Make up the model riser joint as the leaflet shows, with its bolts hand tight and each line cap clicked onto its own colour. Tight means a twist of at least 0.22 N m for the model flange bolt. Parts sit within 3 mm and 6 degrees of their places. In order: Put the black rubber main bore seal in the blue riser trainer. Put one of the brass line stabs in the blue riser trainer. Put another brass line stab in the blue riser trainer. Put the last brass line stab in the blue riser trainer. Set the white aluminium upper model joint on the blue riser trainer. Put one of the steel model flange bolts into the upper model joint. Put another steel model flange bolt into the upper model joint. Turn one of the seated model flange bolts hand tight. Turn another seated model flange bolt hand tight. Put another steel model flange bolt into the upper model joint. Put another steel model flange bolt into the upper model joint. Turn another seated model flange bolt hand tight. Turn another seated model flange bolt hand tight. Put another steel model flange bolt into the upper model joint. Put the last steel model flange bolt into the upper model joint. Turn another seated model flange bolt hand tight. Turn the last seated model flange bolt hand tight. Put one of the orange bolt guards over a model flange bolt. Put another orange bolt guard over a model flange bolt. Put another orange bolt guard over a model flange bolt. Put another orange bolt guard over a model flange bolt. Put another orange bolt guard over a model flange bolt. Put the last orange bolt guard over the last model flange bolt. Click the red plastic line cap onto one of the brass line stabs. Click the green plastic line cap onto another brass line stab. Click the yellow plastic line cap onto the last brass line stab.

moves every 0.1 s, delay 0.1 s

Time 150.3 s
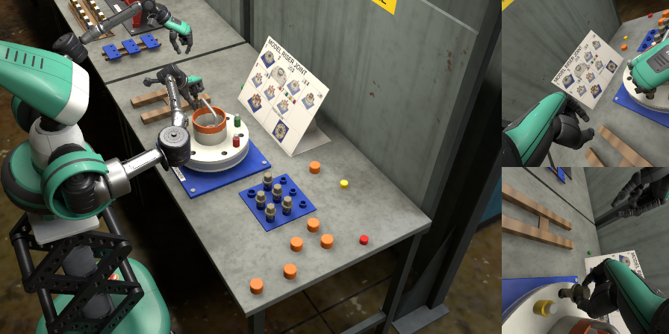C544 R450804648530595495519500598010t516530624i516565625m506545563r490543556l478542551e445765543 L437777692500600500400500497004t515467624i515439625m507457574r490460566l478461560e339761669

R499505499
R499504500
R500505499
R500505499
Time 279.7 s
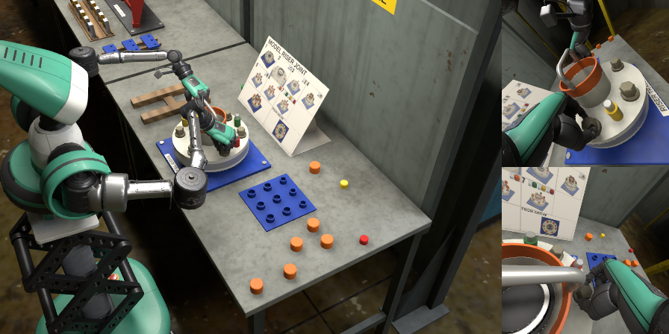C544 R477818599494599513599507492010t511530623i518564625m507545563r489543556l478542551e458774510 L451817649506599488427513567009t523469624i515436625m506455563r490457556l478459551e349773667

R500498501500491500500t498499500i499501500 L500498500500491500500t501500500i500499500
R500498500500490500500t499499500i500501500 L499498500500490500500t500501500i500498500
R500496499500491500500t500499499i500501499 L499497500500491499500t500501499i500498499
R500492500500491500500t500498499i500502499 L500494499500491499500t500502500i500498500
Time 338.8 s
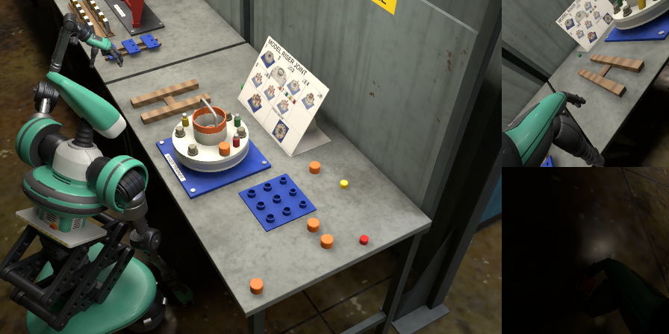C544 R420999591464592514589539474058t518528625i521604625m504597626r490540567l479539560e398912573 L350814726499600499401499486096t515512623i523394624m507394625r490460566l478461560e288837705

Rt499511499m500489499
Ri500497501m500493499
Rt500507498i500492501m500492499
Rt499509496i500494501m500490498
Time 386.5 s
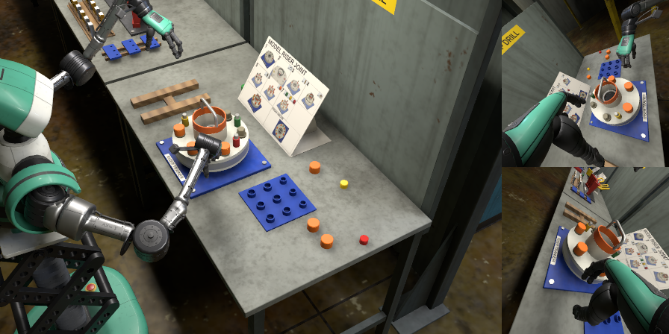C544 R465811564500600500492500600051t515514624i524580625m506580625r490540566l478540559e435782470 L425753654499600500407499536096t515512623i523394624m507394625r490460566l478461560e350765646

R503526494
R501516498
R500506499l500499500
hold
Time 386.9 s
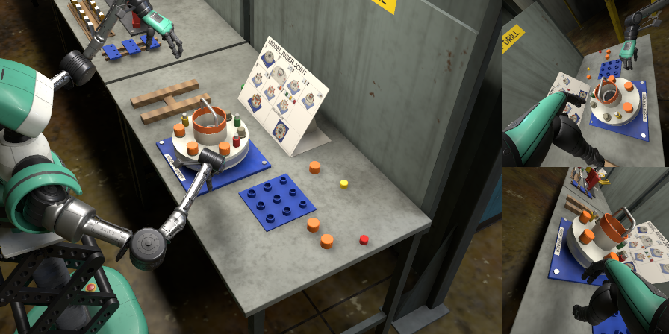C544 R466820562500600501493499600051t515514624i524580625m506580625r490540566l478540559e432786466 L425754654499600500407499536096t515512623i523394624m507394625r490460566l478461560e350765646

R500500500
R500500500
hold
B503500500
B507500500
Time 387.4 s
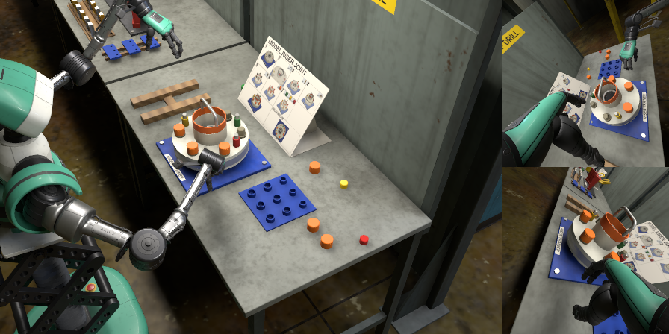C544 R466821562500600501493499600051t515514624i524580625m506580625r490540566l478539559e432786466 L425753654499600500407499536096t515512623i523394624m507394625r490460566l478461560e350765646

B511500500
B515500500
B520500500
B525500500
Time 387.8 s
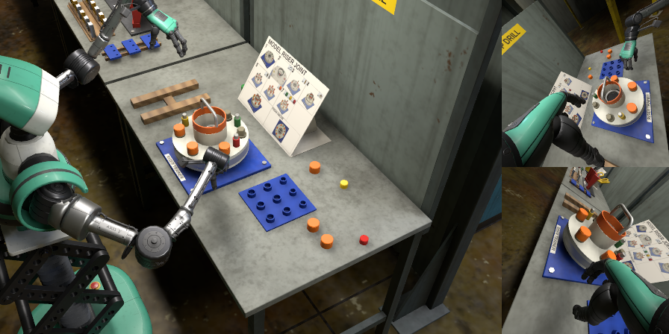C544 R471820564500600501493499600051t515514624i524580625m506580625r490540566l478539559e436786468 L429753656499600500407499536096t515512623i523394624m507394625r490460566l478461560e353765648

B528500500
B531500500
B534500500
B536500500
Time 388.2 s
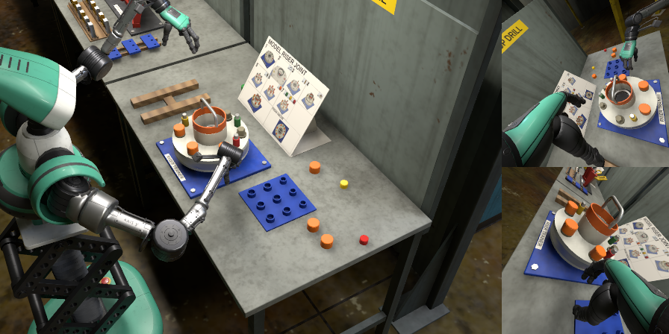C544 R481820570500600501493499600051t515514624i524580625m506580625r490540566l478539559e446786473 L440753662499600500407499536096t515512623i523394624m507394625r490460566l478461560e363765654

B538500500
B539501500
B539501500
B539500500
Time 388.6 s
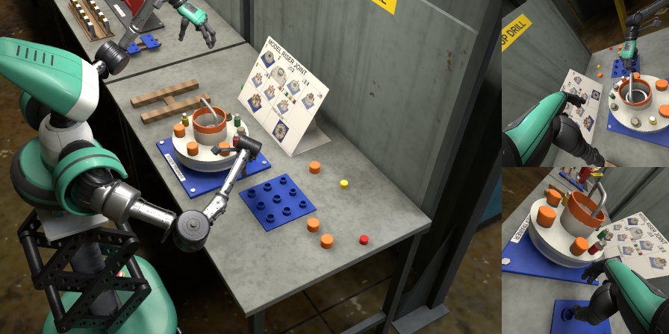C544 R496821578500600501493499600051t515514624i524580625m506580625r490540566l478539559e460786481 L454753671499600500407499536096t515512623i523394624m507394625r490460566l478461560e377765662

B538500500
B537500500
B535500499
B533500500
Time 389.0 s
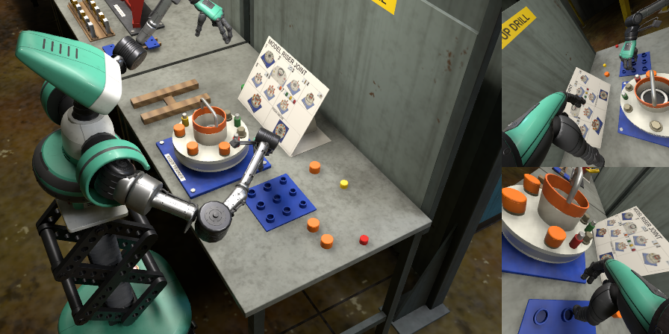C544 R510821586500600501493499600051t515514624i524580625m506580625r490540566l478539559e474786489 L468753678499600500407499536096t515512623i523394624m507394625r490460566l478461560e391765670

B529500500
B526500500
B522500500
B518500500
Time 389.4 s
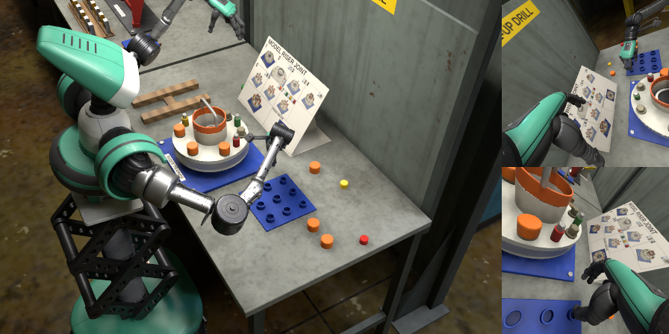C544 R520821592500600500493500600051t515514624i524580625m506580625r490540566l478539559e485786495 L479754684499600500407499536096t515512623i523394624m507394625r490460566l478461560e403765676

B513500500
B508500500
B504500500
hold
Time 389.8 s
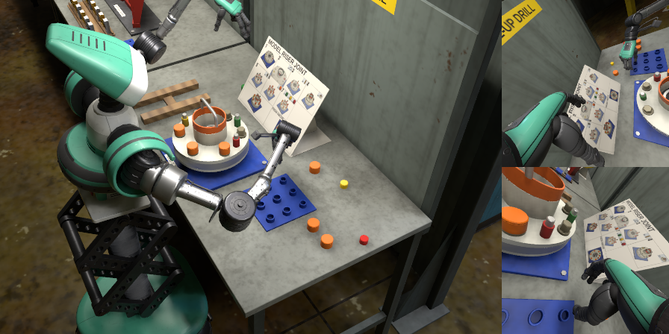C544 R525821595500600500493500600051t515514624i524580625m506580625r490540566l478539559e490786498 L483754687499600500407499536096t515512623i523394624m507394625r490460566l478461560e408765679

hold
hold
hold
R505499490500502500500
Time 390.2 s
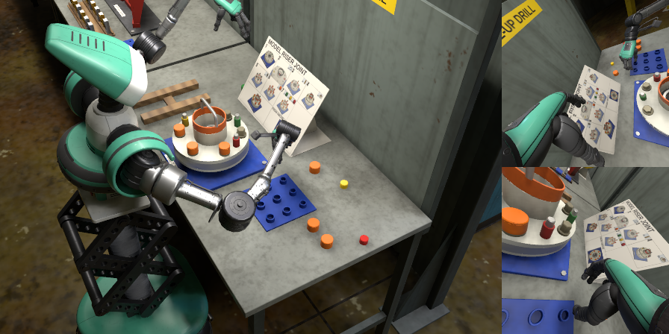C544 R524821594500600501493499600051t515514624i524580625m506580625r490540566l478539559e491786498 L483753687499600500407499536096t515512623i523394624m507394625r490460566l478461560e408765679

R510498479500503500500
R517501465500505500500
R521505456500507500500
R523508451500508500500
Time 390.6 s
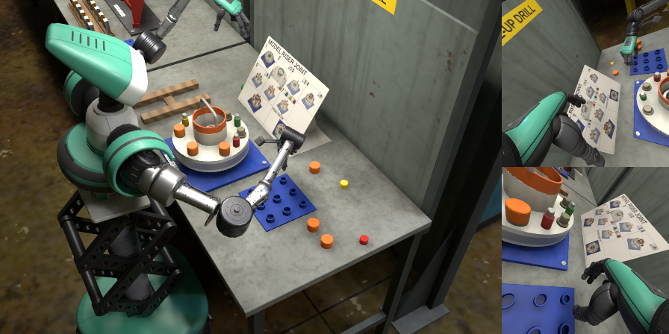C544 R530821584500600501499499600051t515514624i524580625m506580625r490540566l478539559e489785493 L483753687499600500407499536096t515512623i523394624m507394625r490460566l478461560e408765679

R523508452500508500500
R524509452499508500500
R524510452499507500500
R523511452500507500500e489491481
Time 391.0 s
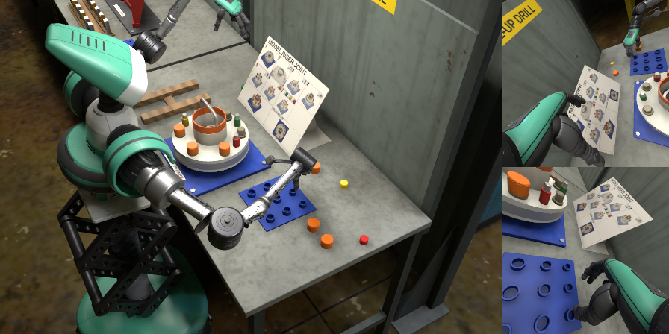C544 R540824563500600500511500599051t515514624i524580625m506580625r490540566l478539559e483783481 L483753687499600500407499536096t515512623i523394624m507394625r490460566l478461560e408765679

R523511452500508500500e491491484
R523512452499508500500e492493487
R522513454499507500500
R519513461500506500500
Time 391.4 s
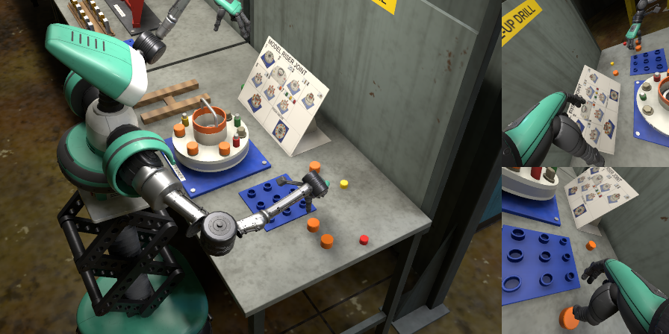C544 R550829543500600500522500598051t515514624i524580625m506580625r490540566l478539559e479780474 L483753687499600500407499536096t515512623i523394624m507394625r490460566l478461560e408765679

R515511470500505500500
R509510481499503500500
R504507490
R501504497500501500500
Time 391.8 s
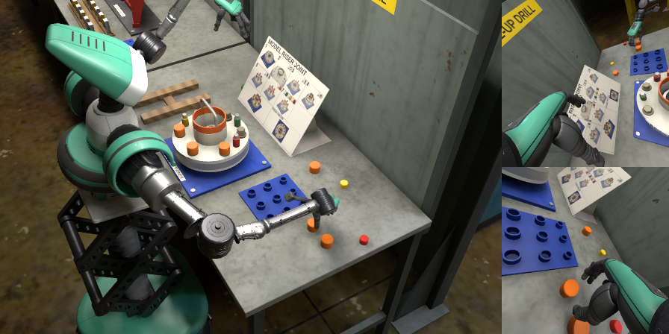C544 R555834532500600500527500596051t515514624i524580625m506580625r490540566l478539559e477780472 L483753687499600500407499536096t515512623i523394624m507394625r490460566l478461560e408765679

hold
hold
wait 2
R497498504500505500500
R494496507500511500500
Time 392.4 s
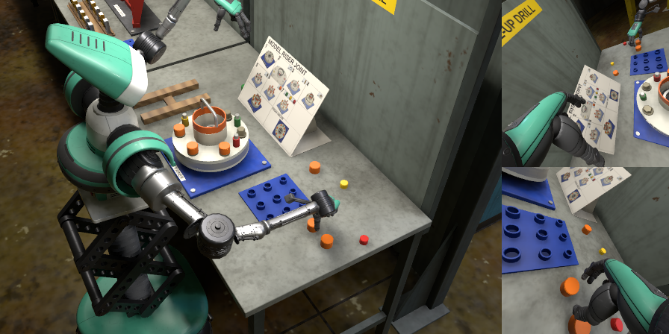C544 R555835531500600500528500596051t515514624i524580625m506580625r490540566l478539559e477780472 L483753687499600500407499536096t515512623i523394624m507394625r490460566l478461560e408765679

R492497509499515500500
R493498510499515499500
R494501508500512499500
R496503505501507500500
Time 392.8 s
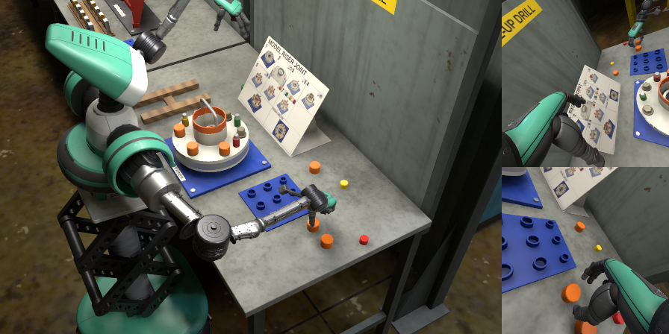C544 R553834535500600499546501589051t515514624i524580625m506580625r490540566l478539559e475777468 L483753687499600500407499536096t515512623i523394624m507394625r490460566l478461560e408765679

hold
R499500501500501500500
hold
hold
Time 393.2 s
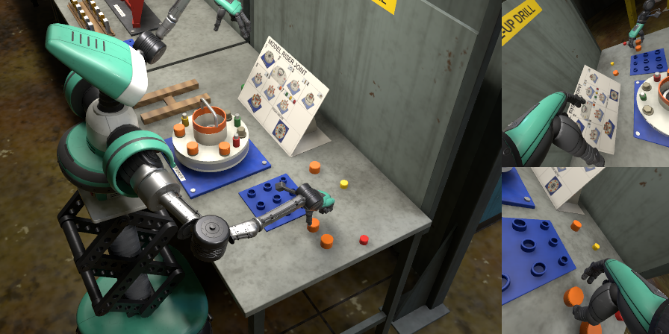C544 R552835536500600500552500586051t515514624i524580625m506580625r490540566l478539559e474776467 L483753687499600500407499536096t515512623i523394624m507394625r490460566l478461560e408765679

hold
R500507499
R500515499
R499520499
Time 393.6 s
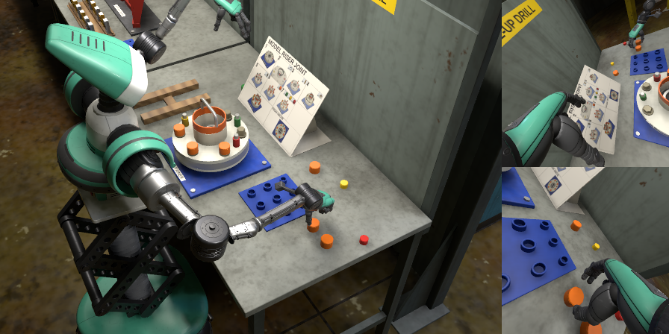C544 R552835536500600500552500585051t515514624i524580625m506580625r490540566l478539559e474777467 L483753687499600500407499536096t515512623i523394624m507394625r490460566l478461560e408765679

R499519499
R500515500
R500510500
hold
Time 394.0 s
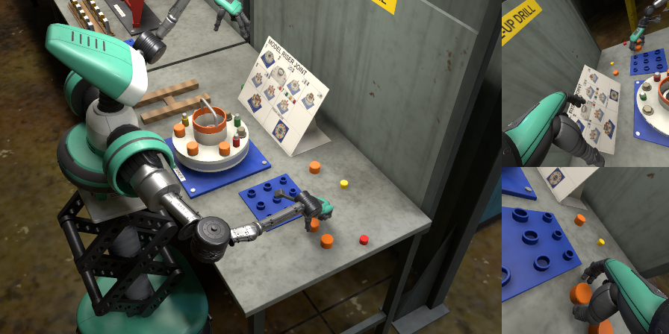C544 R552843536500600500552500585051t515514624i524580625m506580625r490540566l478539559e474779468 L483753687499600500407499536096t515512623i523394624m507394625r490460566l478461560e408765679

hold
hold
R500500500t500506500i500495500m501495500
R500501500t500511500i500489500m501489500
Rt500501500i500498500m500498500
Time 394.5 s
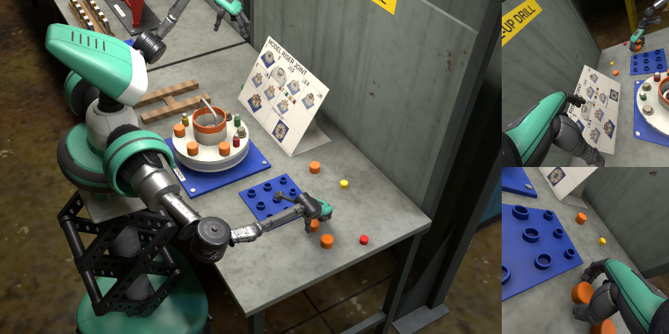C544 R552844536500600500552500585049t515515624i524579625m506579625r490540566l478539559e474779468 L483753687499600500407499536096t515512623i523394624m507394625r490460566l478461560e408765679

R499501500t500508499i499497500m500497499r500500499
R499501500t501519496i499493499m499493498r500500497l501501498
Rt503532491i498485497m499485496l501501497
Rt503529490i499486496m499485495r500500497
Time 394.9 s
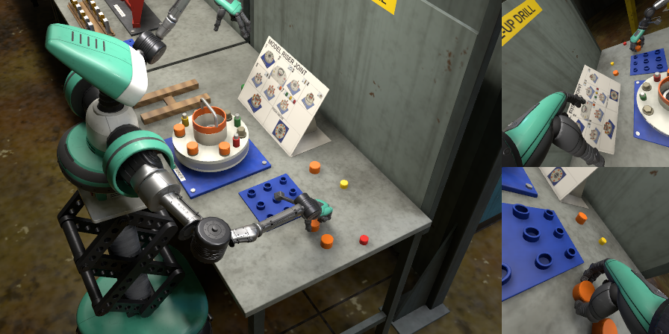C544 R552845536500600500552500585034t515524624i523572625m506573625r490540565l478539559e474780468 L483753687499600500407499536096t515512623i523394624m507394625r490460566l478461560e408765679

R500499500t503529490i499485496m500483494r500500497l501500498
Rt501521494i499488498m500486496r500500497l500500498
R500498500t501517495i499491498m500488497r500500497l500500498
R500498500t501516496i499492499m500490498r500500497l500500498
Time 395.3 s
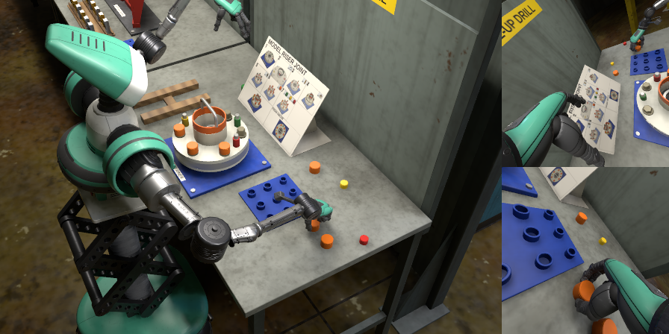C544 R552845536500600500552500585031t516525624i524571625m506572625r491540561l479540555e474780468 L483753687499600500407499536096t515512623i523394624m507394625r490460566l478461560e408765679

R500497500t500515496i499493498m500491497l500501498
R500490500t500514497i499494499m500492498r500501498l500501498
R500480500t500513497l500501498
R500463500i500495499r499501499
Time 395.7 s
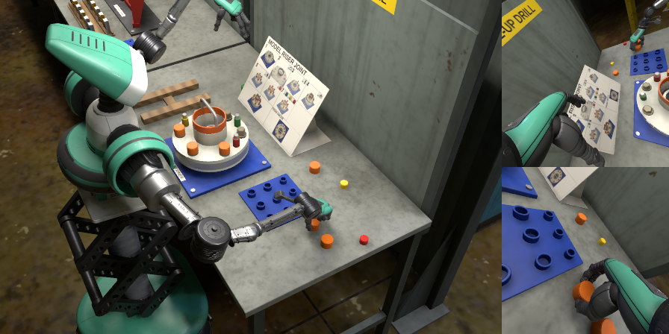C544 R552843536500600500552500585032t515524624i523570625m506572625r491540558l479540553e474779468 L483753687499600500407499536096t515512623i523394624m507394625r490460566l478461560e408765679

R500449500r499501499l500501499
R500441503500499500500
R498444509500497500500t501515496i499494498m500491497r500501499
R494457526500491501500t501517496i499493499m500490497r500502499e512499512
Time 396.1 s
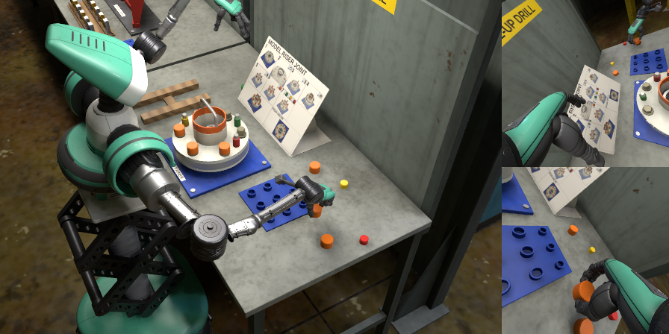C544 R552824537501600500551500586032t515524624i524570625m506572625r490541557l478542551e473774467 L483753687499600500407499536096t515512623i523394624m507394625r490460566l478461560e408765679

R489470543500485501500t501518495i499492498
R485479552500482500500t501517496i499493499
R482484554500481500500
R479485554501481500500t501513497i499495499m500492498
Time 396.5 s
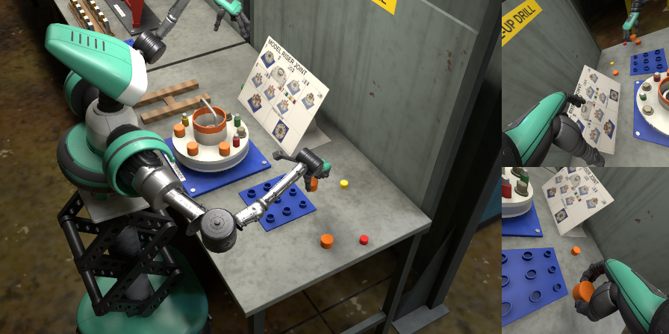C544 R547810552500600500534500594032t515524624i524570625m506572625r490543556l478542551e480776474 L483753687499600500407499536096t515512623i523394624m507394625r490460566l478461560e408765679

R476484553501480500500
R474484551500480500500
R472485550500481500500e517500536
R470485549500481500500
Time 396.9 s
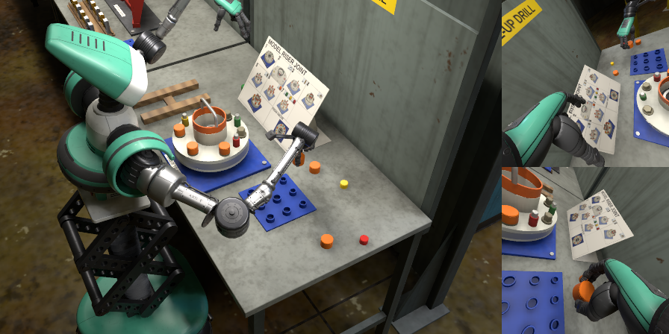C544 R537803574500600500506500600032t515524624i524571625m506572625r490543556l478542551e489780489 L483753687499600500407499536096t515512623i523394624m507394625r490460566l478461560e408765679

R468485548500480500500
R465486546501481501500
R463485544501481501500
R461485542500481500500
